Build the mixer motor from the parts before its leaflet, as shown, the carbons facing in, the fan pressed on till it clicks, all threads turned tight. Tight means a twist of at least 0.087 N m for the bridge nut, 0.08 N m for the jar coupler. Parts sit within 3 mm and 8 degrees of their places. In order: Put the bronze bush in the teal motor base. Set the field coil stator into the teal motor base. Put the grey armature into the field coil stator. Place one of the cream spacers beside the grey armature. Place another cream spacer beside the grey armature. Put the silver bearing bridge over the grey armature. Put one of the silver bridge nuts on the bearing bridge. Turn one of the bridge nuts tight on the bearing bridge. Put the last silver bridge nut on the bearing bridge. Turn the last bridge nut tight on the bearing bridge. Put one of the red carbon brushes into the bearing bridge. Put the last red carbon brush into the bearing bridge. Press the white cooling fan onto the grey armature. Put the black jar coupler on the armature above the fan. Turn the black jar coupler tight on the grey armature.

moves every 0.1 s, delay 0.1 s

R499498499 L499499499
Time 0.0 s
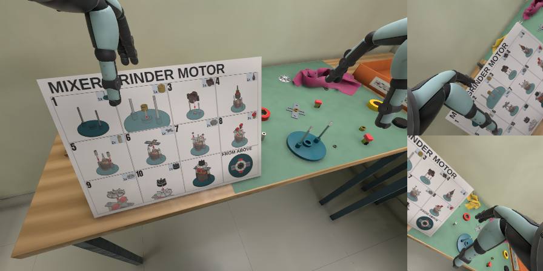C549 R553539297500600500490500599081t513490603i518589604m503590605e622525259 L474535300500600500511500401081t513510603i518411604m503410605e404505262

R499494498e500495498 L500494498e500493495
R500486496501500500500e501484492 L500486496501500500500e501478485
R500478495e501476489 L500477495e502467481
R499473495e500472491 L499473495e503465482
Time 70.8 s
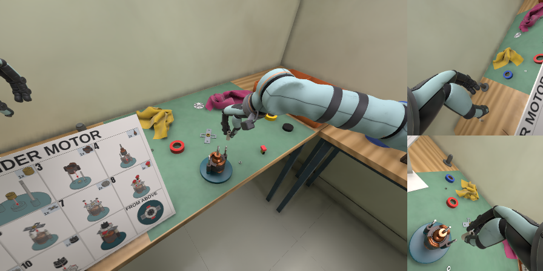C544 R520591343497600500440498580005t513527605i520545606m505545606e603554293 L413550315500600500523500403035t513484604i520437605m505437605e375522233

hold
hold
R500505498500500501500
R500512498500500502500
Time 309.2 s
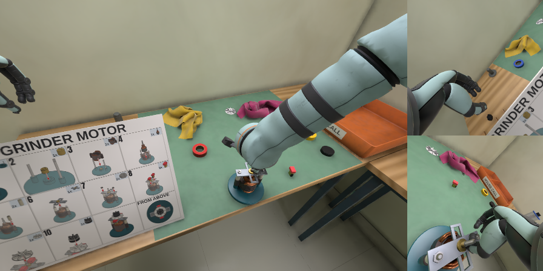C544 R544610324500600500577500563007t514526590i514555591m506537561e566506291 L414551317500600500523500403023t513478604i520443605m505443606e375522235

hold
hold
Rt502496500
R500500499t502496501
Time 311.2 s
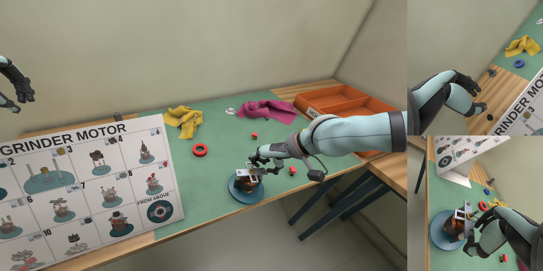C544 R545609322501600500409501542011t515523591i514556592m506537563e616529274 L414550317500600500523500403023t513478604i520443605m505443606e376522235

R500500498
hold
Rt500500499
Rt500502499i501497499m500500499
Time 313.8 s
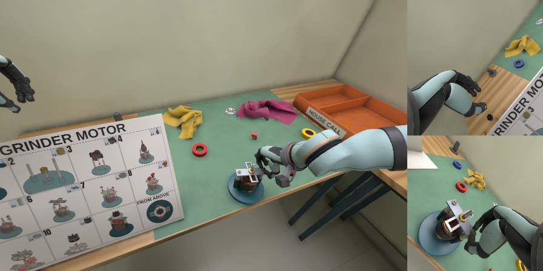C544 R545609322500600501462500592004t515525591i515548592m505537562e616531275 L414550317500600500523500403023t513478604i520443605m505443606e375522235

Rt500502499i500499499
Rt501506497i501496497m501500499
Rt501509496i501493495m501500497
Rt501509496i502492495
R500500499t501509497i502491495m500500497
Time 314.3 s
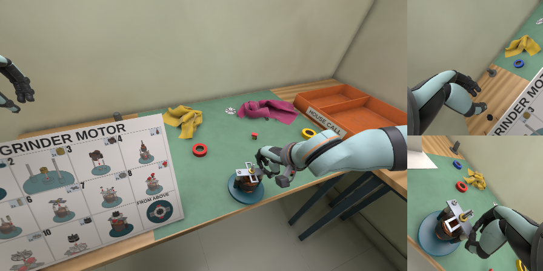C544 R545609322500600501462500592001t515528589i516546591m506537560e616531275 L414550317500600500523500403023t513478604i520443605m505443606e375522235

Rm500500497
hold
Ri501492496m500500497
hold
hold
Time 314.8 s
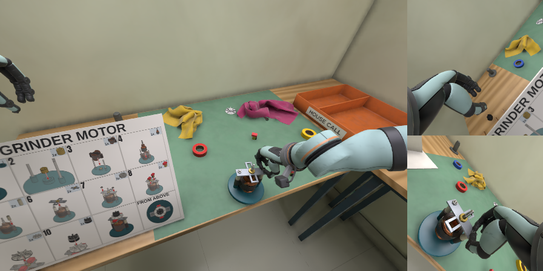C544 R545609322500600501462500592000t514528590i516545591m506537556e616531276 L414550317500600500523500403023t513478604i520443605m505443606e376522235

R500499500m500500498
R500499501
R499499503
R498499504t502509496m500501498
R497500506
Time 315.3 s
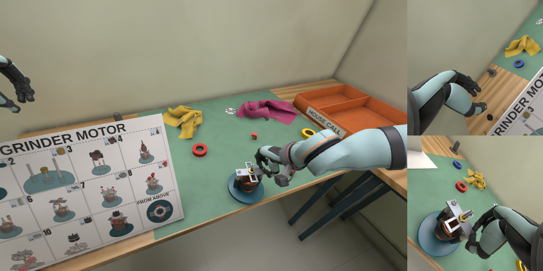C544 R545609323500600501462500592001t514527590i516544591m506537554e616531276 L414550317500600500523500403023t513478604i520443605m505443606e375522235

R497500506
R497499506
R497499504
R497499502500500500500
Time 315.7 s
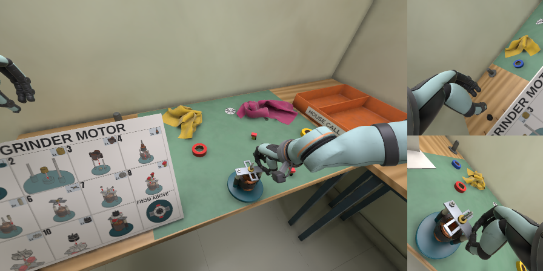C544 R544609325500600500462500593001t513527590i516543591m506538552e614531278 L414550317500600500523500403023t513478604i520443605m505443606e375522236

hold
hold
hold
R499499501
R499499503i501495497
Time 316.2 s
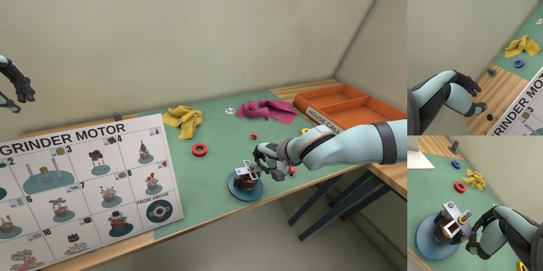C544 R544609326500600500462500592001t513527590i516543591m506538552e614531278 L414550317500600500523500403023t513478604i520443605m505443606e375522235

R500499505
R500499506
R500499506t504511495
R499499506
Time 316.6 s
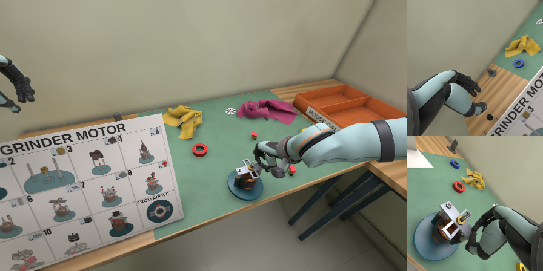C544 R545609328500600500462500592001t513527590i516543591m506538552e614531278 L414550317500600500523500403023t513478604i520443605m505443606e375522236

R498499506
R498499505
R498499503
R498499502
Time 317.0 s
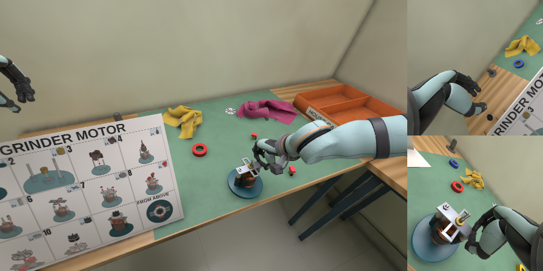C544 R544609330500600500462500593001t515527590i516544591m506538552e613531279 L414550317500600500523500403023t513478604i520443605m505443606e375522235

hold
R499499500
hold
hold
R499499499500513500500e491496508
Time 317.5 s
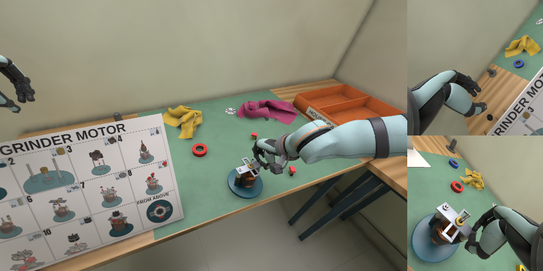C544 R544609330500600500462500593001t515527590i516544591m506538552e613531279 L414550317500600500523500403023t513478604i520443605m505443606e375522235

R500499499500527500500
R500499499500534500500
R500499498500538499500
R500499498500539499500
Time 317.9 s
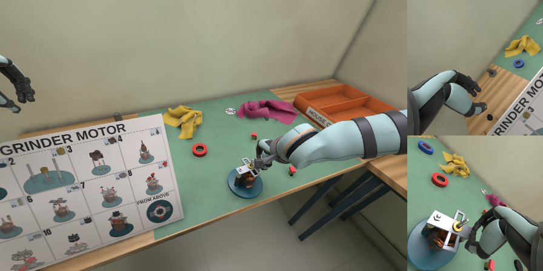C544 R545609329499600500502500600001t515527590i516544591m506538552e609530283 L414550317500600500523500403023t513478604i520443605m505443606e375522235

R500499498500539499500e465489523
R501499498500536499500
R500499498500531499500
R500499498500518499500
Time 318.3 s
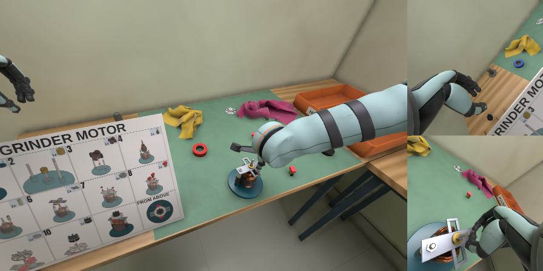C544 R546609329499600500555500584001t515528589i516545591m506538552e596526292 L414550317500600500523500403023t513478604i520443605m505443606e376522235

R501499499500506499500
hold
hold
Rt501506497i501494497
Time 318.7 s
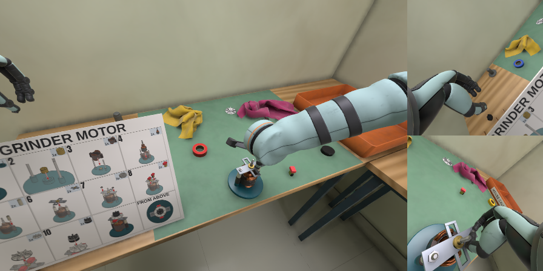C544 R546609328500600500563500577001t515528589i516545591m506538552e591525294 L414550317500600500523500403023t513478604i520443605m505443606e376522235

Rt500502499i500498499
R500499499t500499500i500501500
Rt500499500
Rt500498500i500502500
Rt500498500i500502500
Rt500494501i499507500m500500502
Rt500496500i499509500m500499505
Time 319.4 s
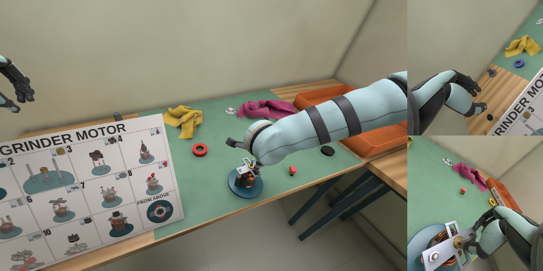C544 R545609328500600500563500577004t515526590i516548591m506538552e591524294 L414550317500600500523500403023t513478604i520443605m505443606e376522235

Rt500499500i499509500m500498506
Rt500501500i499507500m500499506
Ri499503501m500500505
R501498499i500499501
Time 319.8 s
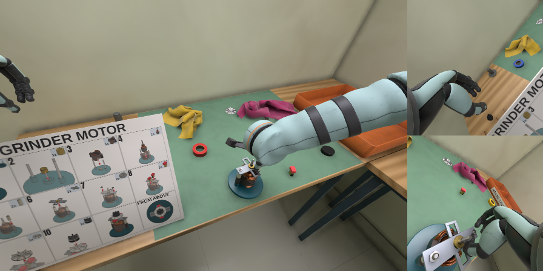C544 R545609328500600500563500577011t515523590i514558591m506536559e591524294 L414550317500600500523500403023t513478604i520443605m505443606e376522235

Ri500497500
hold
R500498499500498500500
R500498500500484500500i500499500m500500501
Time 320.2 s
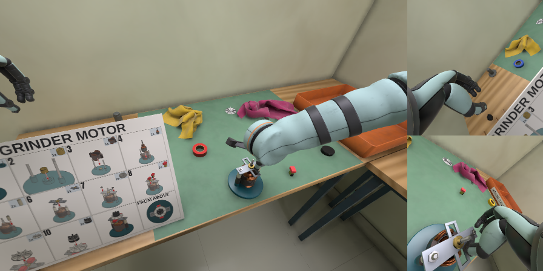C544 R546609328500600500563500578011t515523590i514556591m506536562e591524294 L414550317500600500523500403023t513478604i520443605m505443606e376522235

R501498500500469500500
R501498499500460501500e536512480
R501498499500455501500
R500498500500451501500
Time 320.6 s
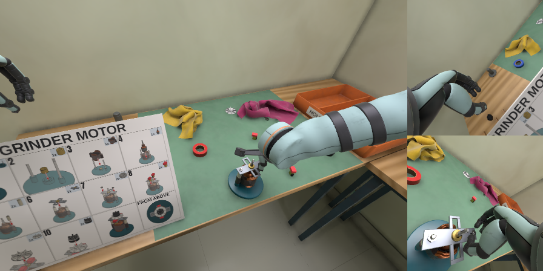C544 R545609329501600499528500596010t515523590i514555591m506536562e602528288 L414550317500600500523500403023t513478604i520443605m505443606e376522235

R500499500500449501500
R500499499500452501500e518502480
R499498499500457501500
R499498499500460501500
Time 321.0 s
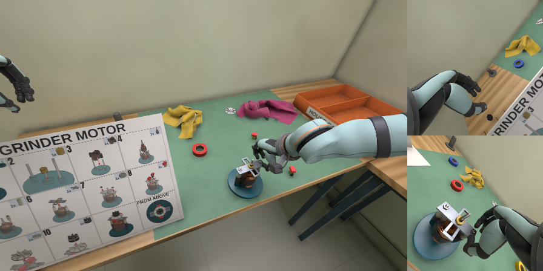C544 R545609329501600499449502586010t515523590i514555591m506536562e614530277 L414550317500600500523500403023t513478604i520443605m505443606e375522235

R500498500501463501500
R499498501501465501500e504517503
R499499500500465501500
R500499499500464502500
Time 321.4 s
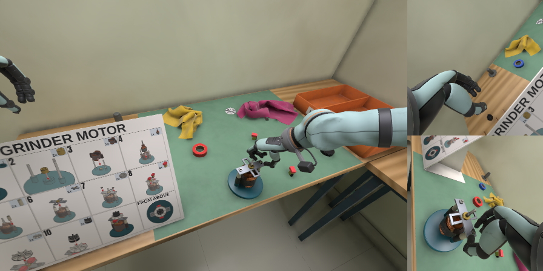C544 R545609329502600500414501551010t515523590i514555592m506536562e616533277 L414550317500600500523500403023t513478604i520443605m505443606e376522235

R499498499500474502500
R498498499500489501500
hold
R500499498
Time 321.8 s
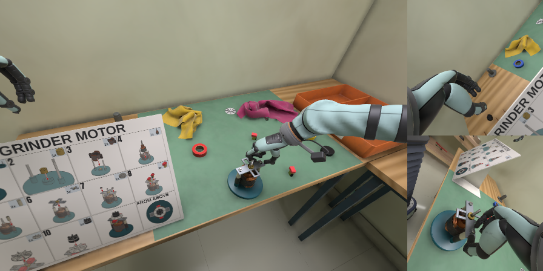C544 R544609329500600500401500517010t515523590i514555592m506536562e616539279 L414550317500600500523500403023t513478604i520443605m505443606e375522235

R500499498500500500500t500501500i500499500
Rt500504500i501495500
R501499499
Rt500504500i501495500
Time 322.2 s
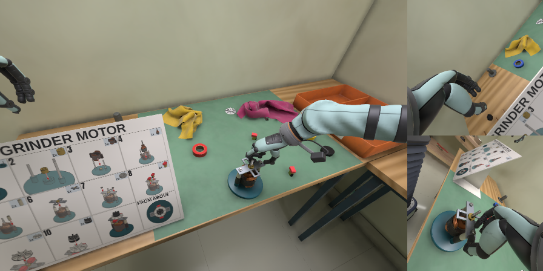C544 R544609329500600500401500516008t515524590i515554592m506536562e616539279 L414550317500600500523500403023t513478604i520443605m505443606e375522235

R500499499i501495500
Ri500495500
Rt499497500i500495500
Rt500499500i500499500
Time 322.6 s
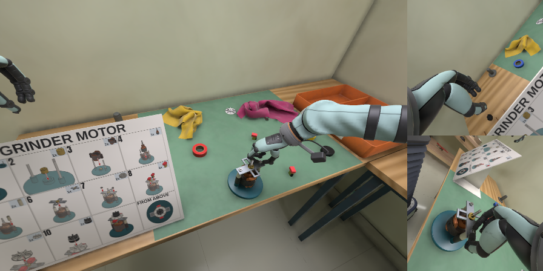C544 R544609329500600500401500517002t515528590i516548592m506536562e616539279 L414550317500600500523500403023t513478604i520443605m505443606e375522235

Rt500503499i500497498m500500499
Rt501506497i501495496m500500497
Rt501507497i502494496
R501499499t501507497i502492496m500500497
R500500499m500500497
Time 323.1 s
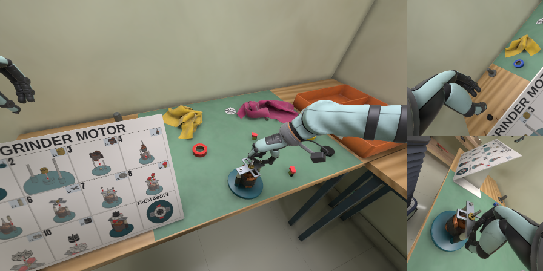C544 R544609329500600500401500517001t515528589i516546591m506537560e616539279 L414550317500600500523500403023t513478604i520443605m505443606e375522235

hold
Rm500500497
hold
hold
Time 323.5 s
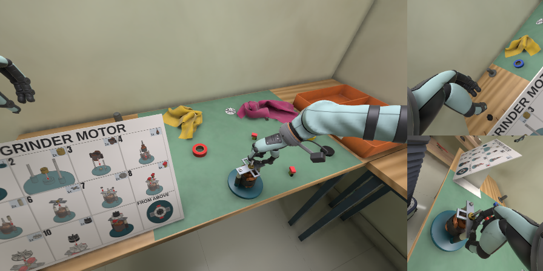C544 R544610329500600500401500517000t515528589i518545591m506537557e616539279 L414550317500600500523500403023t513478604i520443605m505443606e375522235

R501500499500510500500m500500498
R501500499500523499500
R502500499500531499500
R502500499500534500500m500501498
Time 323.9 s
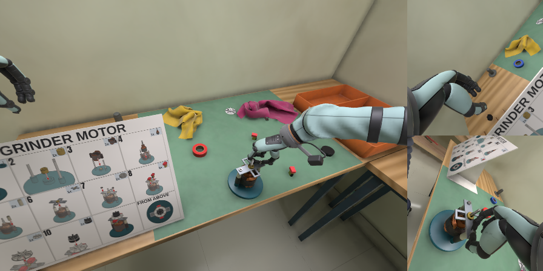C544 R545610329501600500408501539000t514528590i518545590m506537554e616535277 L414550317500600500523500403023t513478604i520443605m505443606e375522235

R501500498500535500500
R501500498500535500500
R501500499501536501500e499507504
R501499499501540500500t504507497i499494498
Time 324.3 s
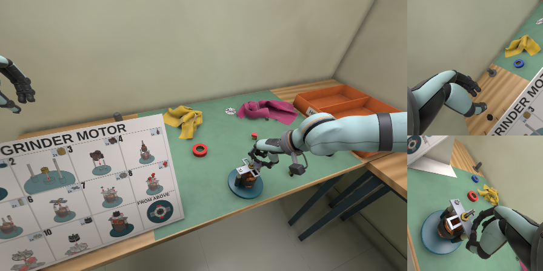C544 R545610329501600499440502580000t513528589i518545590m506538553e616533277 L414551317500600500523500403023t513478604i520443605m505443606e376522235

R501499499501545500500
R501500499501546500500
R500500498501545500500
R500500498501543499500e466493528
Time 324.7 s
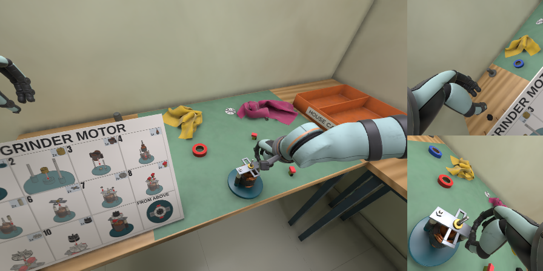C544 R545610329499600499503501600001t515528590i517545591m506538553e608533286 L414550317500600500523500403023t513478604i520443605m505443606e375522235

R500500499500541499500
R499500499500538499500
R499500498500533499500e462486518
R500500498500520499500
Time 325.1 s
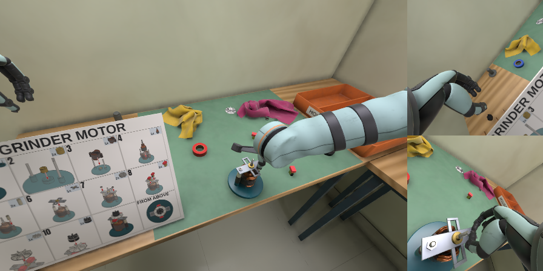C544 R545609329499600500554500584001t515528589i517545591m506538553e597530292 L414550317500600500523500403023t513478604i520443605m505443606e376522235

hold
R501500499500502499500
hold
hold
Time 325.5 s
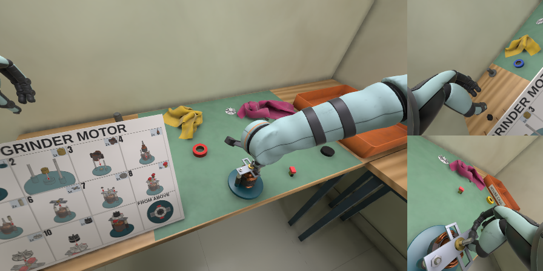C544 R545610329500600500568500573000t517530589i517544591m506538553e591527295 L414551317500600500523500403023t513478604i520443605m505443606e376522235

Rt500506498
R501499498t500502499i500498499
Rt500499500i500501500
Rt500498500i500501500
Rt500498500i500502500
Rt500497500i500502500
Rt500495501i500506500m500500501
R501499499t498493501i499510500m500499505
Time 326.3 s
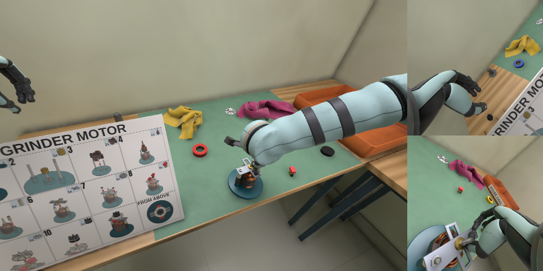C544 R545610329500600500568500573002t517527589i517547591m506538553e591527295 L414551317500600500523500403023t513478604i520443605m505443606e376522235

Rt497493501i498511500
Rt497494501i498506501m500500505
Rt498499501i498501501m499500506
R500498499t499502500i499497500
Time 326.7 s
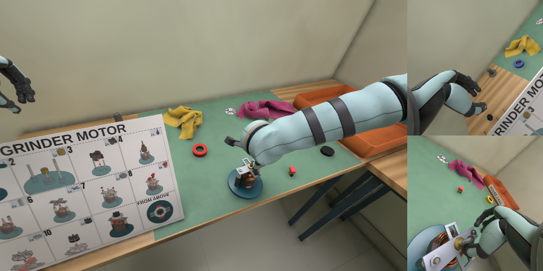C544 R545610329500600500568500573015t514519590i516558591m506537558e591527295 L414551317500600500523500403023t513478604i520443605m505443606e376522235

Rt500506499i500494498m500500501
R501498499t501509497i501492496m500500497
R501498499500498500500i501493497m500500497
R501498499500485500500t500499501i499503502m500500502
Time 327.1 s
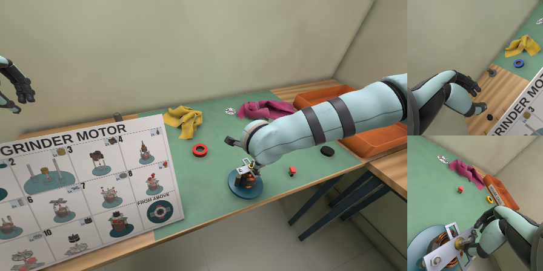C544 R545609328500600500568500573007t514524589i515552590m505537560e591527295 L414551317500600500523500403023t513478604i520443605m505443606e376522235

R501498500500470500500
R501498500500459501500t500496502m500500502
R501498500500454501500m500500501
R501499500500450500500i500501500e537509471
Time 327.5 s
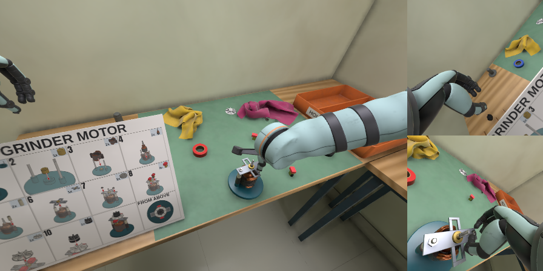C544 R545609329500600500534500594009t514524590i515554592m505537562e602531290 L414551317500600500523500403023t513478604i520443605m505443606e376522235

R500499500500447500500
R499498499500450501500
R500498499500454502500
R500499499500457501500
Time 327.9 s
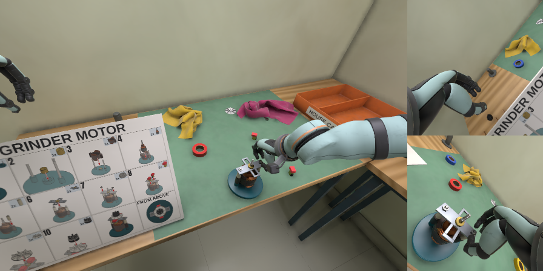C544 R545609329502600499452502588010t515523591i515555592m505536562e616533276 L414550317500600500523500403023t513478604i520443605m505443606e375522235

R500498501500461501500
R499497502500465501500e502511503
R499498501500464501500
R499499498500463501500
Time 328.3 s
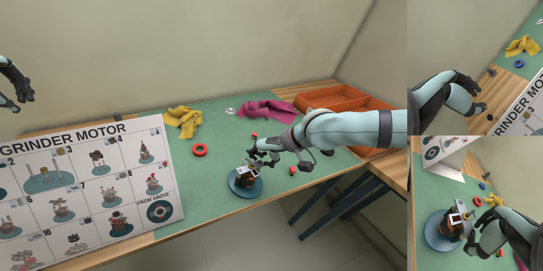C544 R545609329502600500415502552010t515523591i515556592m505536562e617535276 L414550317500600500523500403023t513478604i520443605m505443606e376522235

R499499498500473502500
R499498499500489502500
hold
R500499498
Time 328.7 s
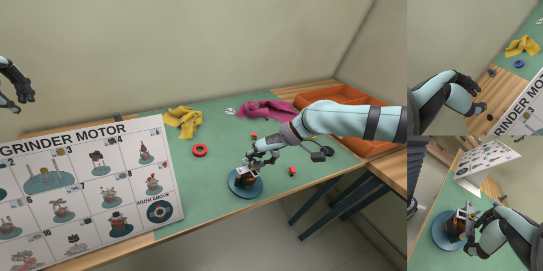C544 R544609329500600500401500516010t515523591i515556592m505536562e616541279 L414551317500600500523500403023t513478604i520443605m505443606e375522235

hold
hold
R501499499500515499500
R502499499500531499500
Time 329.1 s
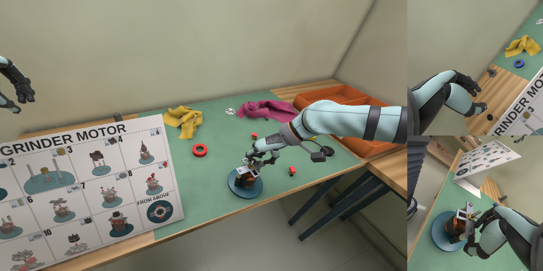C544 R544609329499600500401499516010t515523591i515556592m505536562e616541279 L414551317500600500523500403023t513478604i520443605m505443606e375522235

R502498499500536500500
R501498498501534500500
R500498499501521500500
hold
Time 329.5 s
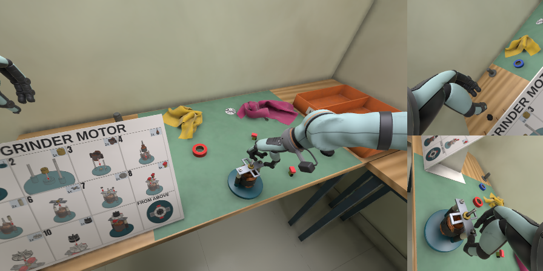C544 R545609329501600500421501561010t515523591i515555592m505536562e617534276 L414551317500600500523500403023t513478604i520443605m505443606e375522235

R500499499500501500500
hold
hold
hold
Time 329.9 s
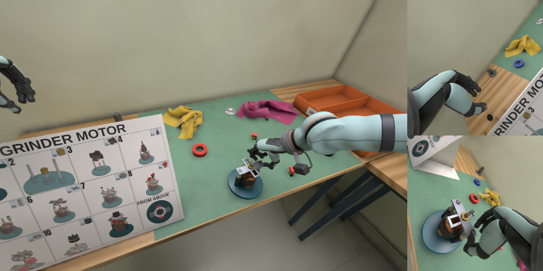C544 R545609329500600500425500566010t515523591i515555592m505536562e617534275 L414551317500600500523500403023t513478604i520443605m505443606e375522235

hold
hold
hold
R500498499
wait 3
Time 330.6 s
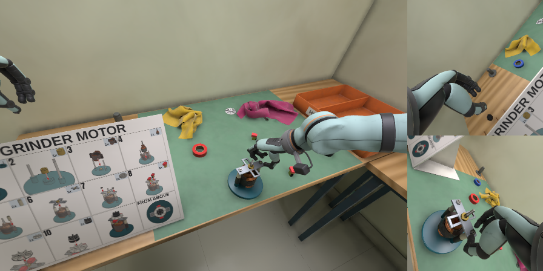C544 R545609329500600500425500566010t515523591i515555592m505536562e617534275 L414551317500600500523500403023t513478604i520443605m505443606e375522235

R500499499t500505500i500495500
hold
Ri501495500
Ri501495500
R500499499i501495500
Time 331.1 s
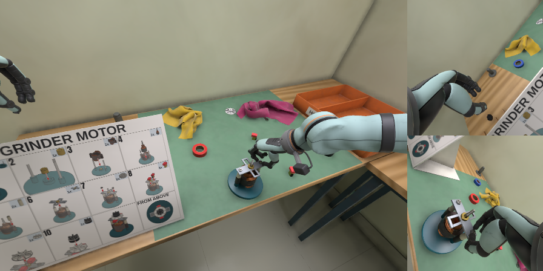C544 R545609329500600500425500566003t515528591i515550592m505536562e617534275 L414551317500600500523500403023t513478604i520443605m505443606e375522235

Rt500496500i500495500
Rt500499499i500499499
Rt500502498i500496497m500500499
Rt501507497i502494496m500500497
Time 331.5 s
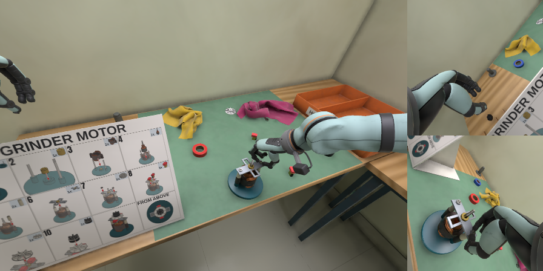C544 R545609329501600500425500566002t515527590i515547591m505536562e617534276 L414551317500600500523500403023t513478604i520443605m505443606e376522235

Rt501507497i502493496
R501499498t501507498i502492497m500500497
R500500498i500492496m500500497
hold
